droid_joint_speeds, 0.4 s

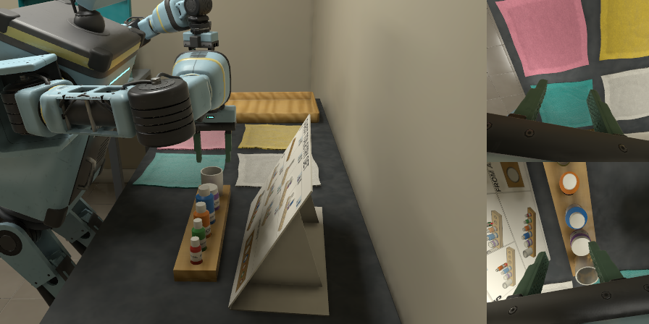R joints 120 33 -91 121 -84 90 -2, 391 -105 192, 0 0 -100, -100 0 0, 58. L joints 114 97 -65 126 105 -109 97, 302 459 283, 1 0 -100, 91 -41 1, 58. Torso joints 432. Base. Camera 516 -1128 624, -5 92 -40, 100 4 -2

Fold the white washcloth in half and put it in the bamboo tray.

[0.00, 0.00, 0.00, 0.00, 0.00, 0.00, 0.00, 0.47, 0.00, 0.00, 0.00, 0.00, 0.00, 0.00, 0.00, 0.47, 0.000, -0.012, 0.169, 0.016]
